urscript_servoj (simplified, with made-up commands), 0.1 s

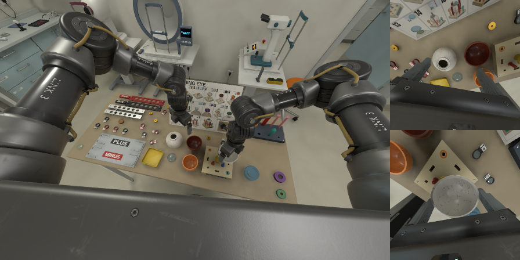R joints 87 18 -114 121 -69 -15 142, 387 -139 984, 0 0 -100, 75 -66 0, 102. L joints 99 8 -127 95 -54 6 134, 514 105 1007, 0 0 -100, -67 -75 -1, 110. Torso joints 899. Base. Camera 120 6 1581, 54 4 -84, 7 -100 0
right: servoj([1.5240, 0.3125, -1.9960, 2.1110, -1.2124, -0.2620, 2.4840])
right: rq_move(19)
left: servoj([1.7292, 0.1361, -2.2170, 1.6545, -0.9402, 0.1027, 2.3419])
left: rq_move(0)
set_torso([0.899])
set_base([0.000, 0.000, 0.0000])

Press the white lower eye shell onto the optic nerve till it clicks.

right: servoj([1.4944, 0.2312, -1.9846, 2.0746, -1.2205, -0.2709, 2.5338])
right: rq_move(45)
left: servoj([1.7298, 0.1329, -2.2159, 1.6535, -0.9419, 0.1036, 2.3445])
